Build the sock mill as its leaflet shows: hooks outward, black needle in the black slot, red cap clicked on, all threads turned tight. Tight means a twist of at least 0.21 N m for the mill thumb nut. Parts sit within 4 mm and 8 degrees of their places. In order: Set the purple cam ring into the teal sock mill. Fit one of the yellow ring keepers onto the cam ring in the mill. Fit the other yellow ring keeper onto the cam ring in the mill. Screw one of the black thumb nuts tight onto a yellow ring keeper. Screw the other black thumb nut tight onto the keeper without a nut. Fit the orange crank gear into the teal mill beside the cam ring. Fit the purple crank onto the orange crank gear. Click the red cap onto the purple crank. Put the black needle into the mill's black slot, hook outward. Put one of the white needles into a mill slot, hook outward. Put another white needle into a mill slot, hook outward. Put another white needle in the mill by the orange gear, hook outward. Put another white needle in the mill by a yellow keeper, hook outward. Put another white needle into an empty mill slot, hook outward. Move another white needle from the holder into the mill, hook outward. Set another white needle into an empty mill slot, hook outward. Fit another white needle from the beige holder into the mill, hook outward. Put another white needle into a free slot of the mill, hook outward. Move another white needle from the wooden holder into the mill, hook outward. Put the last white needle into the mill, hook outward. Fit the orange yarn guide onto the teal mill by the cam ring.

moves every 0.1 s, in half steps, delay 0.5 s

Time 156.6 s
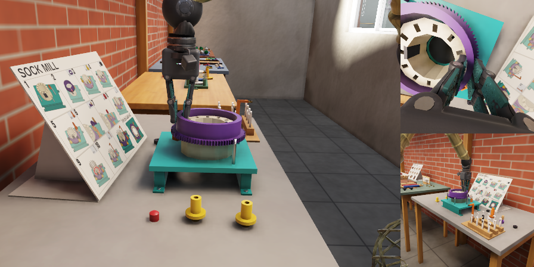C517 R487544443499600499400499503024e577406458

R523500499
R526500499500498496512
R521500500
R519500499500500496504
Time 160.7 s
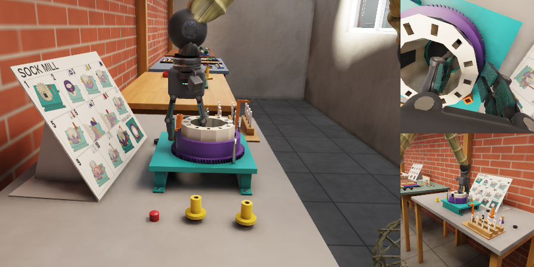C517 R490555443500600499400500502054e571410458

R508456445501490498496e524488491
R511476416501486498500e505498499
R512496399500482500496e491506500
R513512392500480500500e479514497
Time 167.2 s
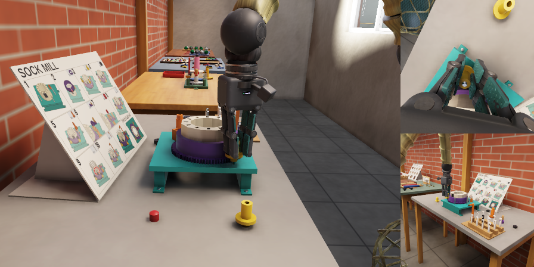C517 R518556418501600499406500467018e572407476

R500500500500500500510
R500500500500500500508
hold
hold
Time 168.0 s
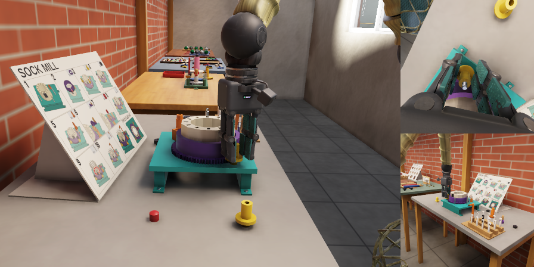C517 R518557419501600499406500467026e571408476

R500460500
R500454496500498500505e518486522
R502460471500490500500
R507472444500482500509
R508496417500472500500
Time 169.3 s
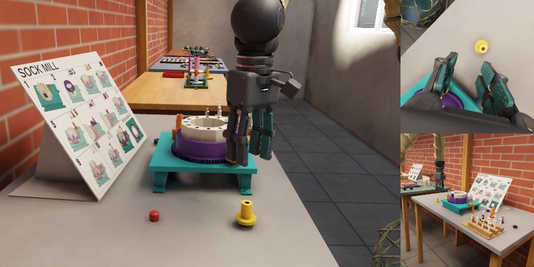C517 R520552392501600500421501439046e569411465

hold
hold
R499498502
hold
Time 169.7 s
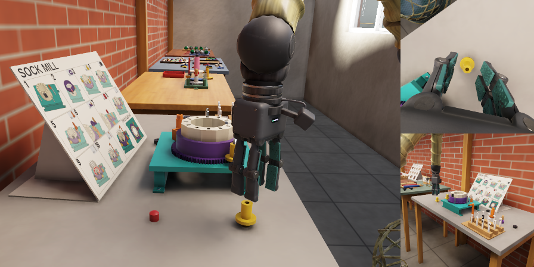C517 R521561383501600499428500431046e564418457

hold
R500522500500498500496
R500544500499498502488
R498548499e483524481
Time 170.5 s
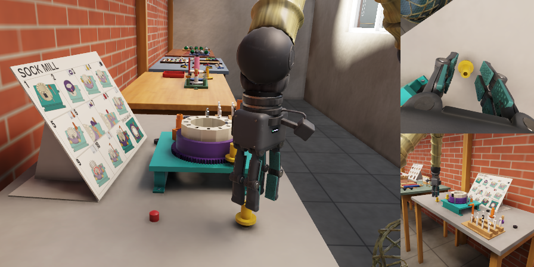C517 R522566382501600499429500430033e562420454

R500500500500502500475
hold
hold
hold
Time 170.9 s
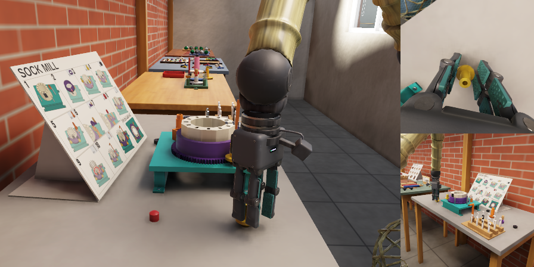C517 R522571382500600499429499430034e560423452

hold
hold
R500496500
R500486500500498500500
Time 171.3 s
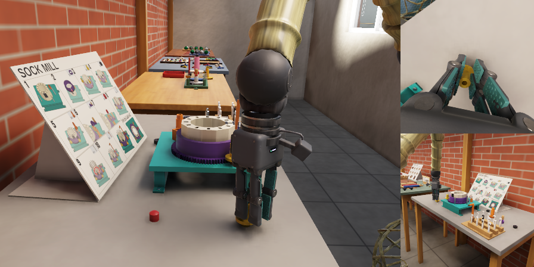C517 R522571382500600499428499431017e560423452

R501456507500496500500
R502428517500492500500e520464550
R503410539500482500500e522458579
R505408560501472498500e523458601
R505418576501464498500e520466615
R507430589501460498500e518474623
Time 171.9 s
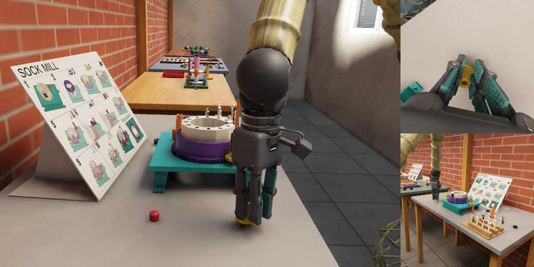C517 R521569383500600499429499430017e562420454

R506440598501454498500e518484630
R508450603500452500500e519492633
R507460610500450500500e520502635
R507466612503448499500e521510634
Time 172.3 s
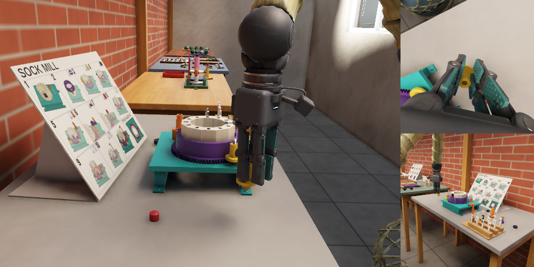C517 R522550392500600499440499420017e567412474

R508474615503446499500e522520635
R508482615503446499500e526526632
R506492614501446498500e528534629
R507502610501448498500e528540620
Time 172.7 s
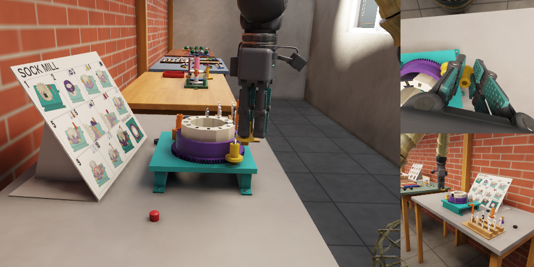C517 R524538413500600498470498404017e571409503

R507516596503456499500e523542601
R505528576502464501500
R504536546502476501500
R501536519
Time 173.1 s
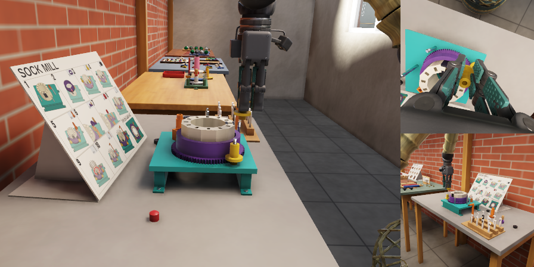C517 R525533438500600499509499400017e577415532

R501524503503498499500
R501508498
hold
hold
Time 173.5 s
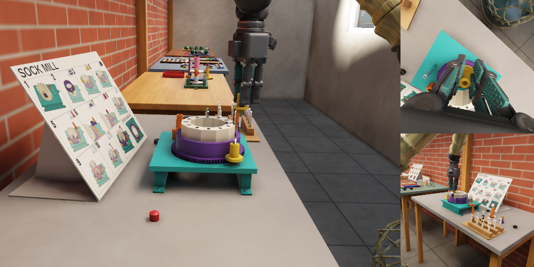C517 R526536457500600498539499408017e580423549

R500502500
R498506499
R500510500
R500514500
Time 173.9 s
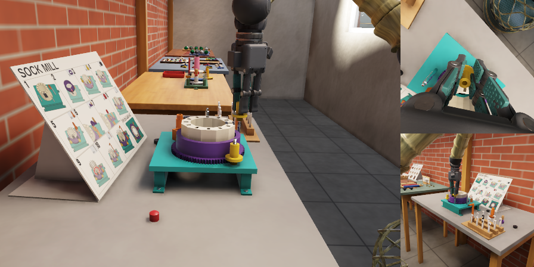C517 R526541458500600500541500409017e579423548

R501520498
R501530498e482510495
R500536500e480514495
R500542500e479514493
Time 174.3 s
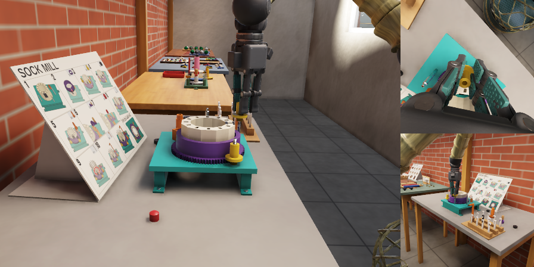C517 R526541458500600500541499409017e579423548

R500542500e478514490
R501538498e480512491
R500526500
R500514500
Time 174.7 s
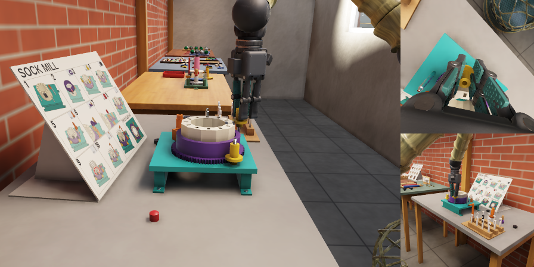C517 R526547458501600500541500409017e575425546

hold
R500502500
hold
hold
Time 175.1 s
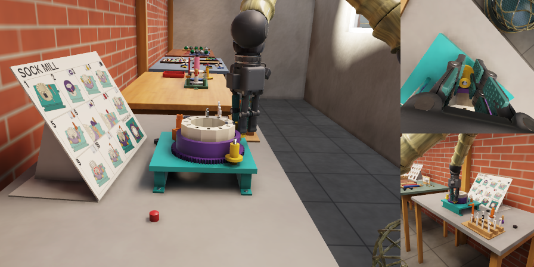C517 R526555458501600500541499409017e571428545

R500500500
hold
hold
hold
R500500500500500500510
R500500500500500500508
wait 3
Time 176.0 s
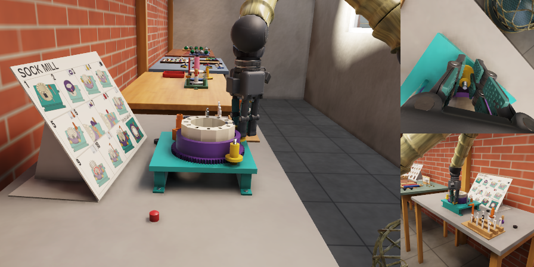C517 R526556458500600500541499409017e571428544

hold
R501488498
R499474497
R501460498
R500452504500500500503e525488517
R491448527e535496536
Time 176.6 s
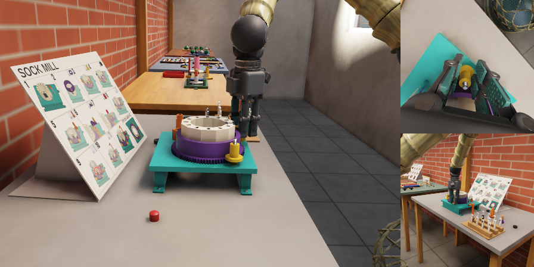C517 R526556458500600500541499409025e571428544

R481450554500498500506e543504554
R471464583e548516569
R468482601500496500504e547528575
R465496609e544536573
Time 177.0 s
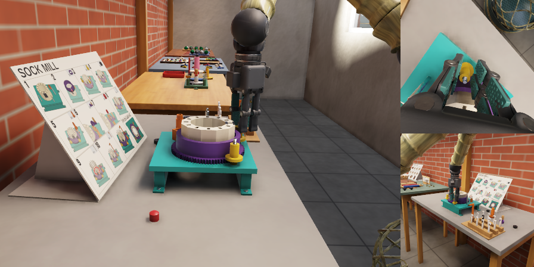C517 R526550458500600500541499409025e575425546

R463502613500498500503e539538568
R463510613503496499500e535540564
R463514613503496499504e533540556
R464518611e532542553
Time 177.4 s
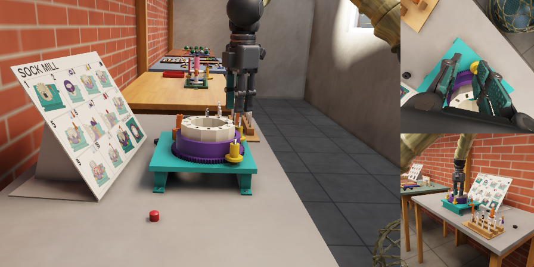C517 R522541471500600499542499409034e585429560

R464520611502498501503e531540547
R464524611502496501500e525540542
R464526611502496501504e522540538
R464528608e516538532
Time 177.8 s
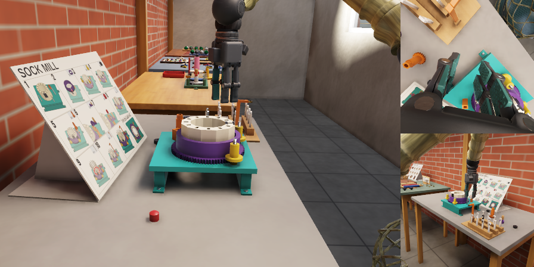C517 R514542495501600499544499410042e593438575

R465530606502498501500e514538529
R465534606502496501500e510540527
R466540607e505540524
R466544605502498501500e499536518
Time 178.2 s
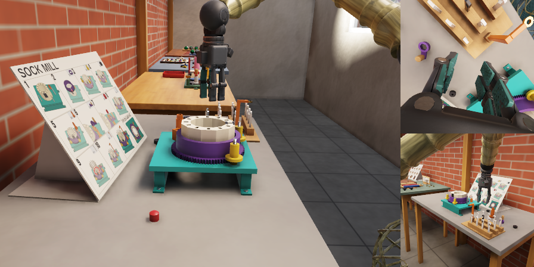C517 R506546519501600499546499411049e599447585

R467548599502496501500e494536515
R471550583e490534510
R478550568e489530507
R486546545e488526505
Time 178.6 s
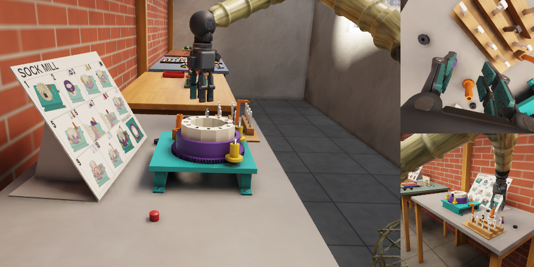C517 R499553543501600499548498412050e601456591

R492536523
R497520505
R498506499
hold
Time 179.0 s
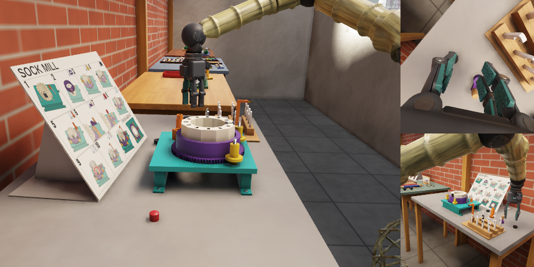C517 R492563562501600498550498413050e600463593

hold
R501514498
R501526498502498501490
R501530498
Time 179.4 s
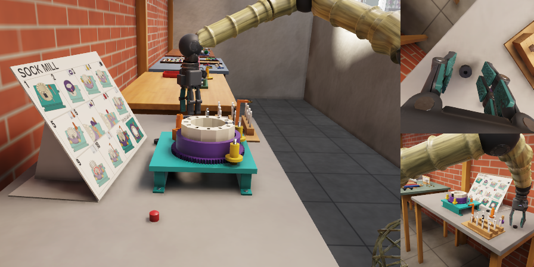C517 R490570567500600499550499413050e598465594

R501522498
R501512498
hold
hold
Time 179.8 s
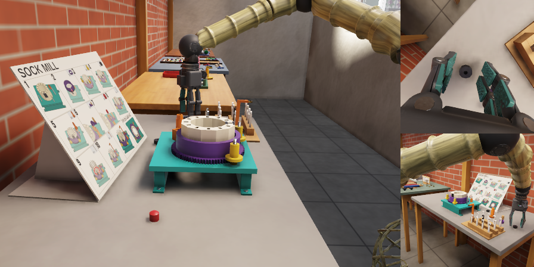C517 R491572567500600499550499413050e597466593

R500498500500500500475
hold
hold
hold
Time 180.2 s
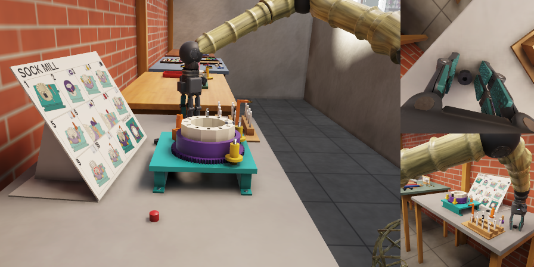C517 R491576567500600500551500414040e596467593

hold
hold
R501496498
R501486494500498500500
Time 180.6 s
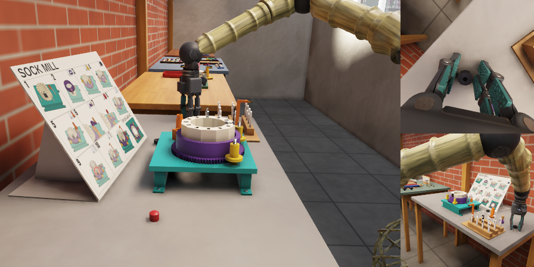C517 R491576567500600500551500414026e596467593

R506460478500490500500
R511436456500478500500e518480501
R518428428500466500500e517476498
R525434408500456500500e510474494
R527442396498450499500e502470488
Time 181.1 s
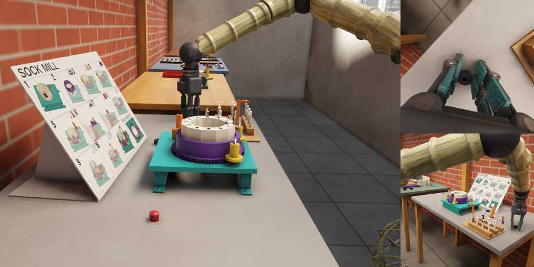C517 R491575567500600500551500414026e597466593

R528448394498448499500e496474486
R529452392499446497500e491474483
R530454391498446499500e487470479
R529460388498446499500e482472476
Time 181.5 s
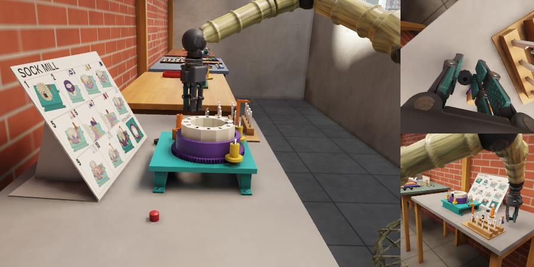C517 R494562553499600500570501428026e600461593

R530462386500444500500e476474473
R530466386500444500500e471474470
R530468386498444499500e468474468
R530470386498444499500e463476463
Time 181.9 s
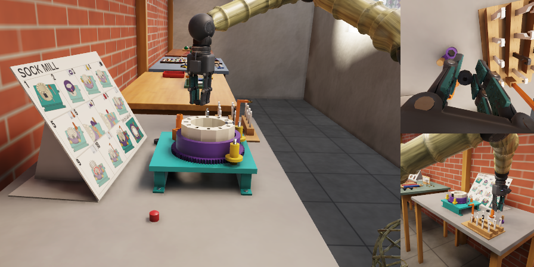C517 R501551531499600500592500461026e599455589

R530474386498444499500e461476459
R530478386498444499500e457478455
R530482386498444499500e454480451
R531488384498444499500e450482446
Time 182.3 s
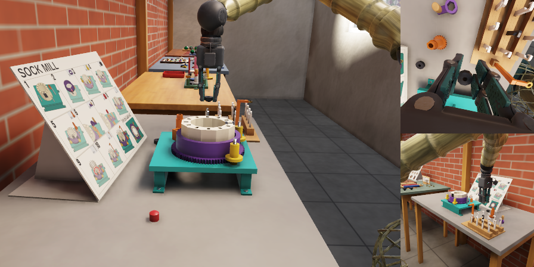C517 R507543507499600500600501501026e593448582

R529496388498444499500e447486444
R524510401498450499500e446494446
R520524420498460499500e451504453
R513536450498476499500e461512471
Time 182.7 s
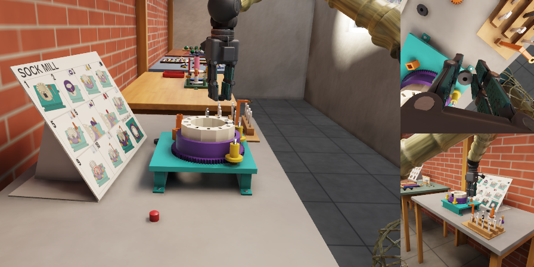C517 R514539483499600500591501541026e584443573

R507538476498490499500
R501524494
hold
hold
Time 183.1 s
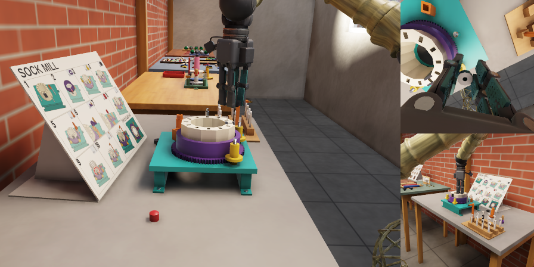C517 R520540462500600500570500571026e573441561

R501500498
hold
hold
hold
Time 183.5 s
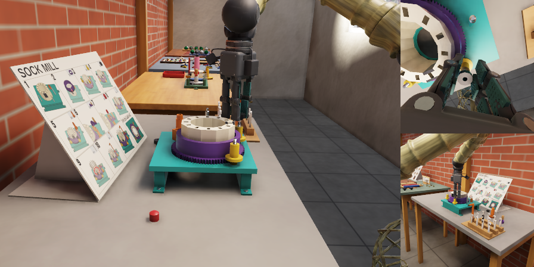C517 R520545459500600499567500574026e570443559

R502502501
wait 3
R499504497502498501500
R499508497
R501510498
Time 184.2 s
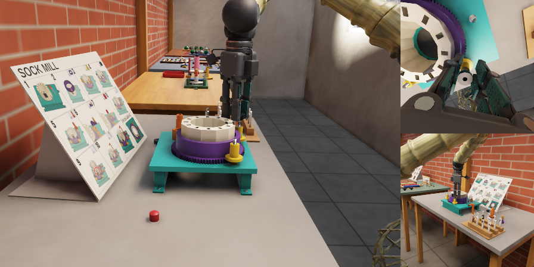C517 R520546459500600500567500574026e570443559

R501510498
R500510500
R500510500
hold
R502502501
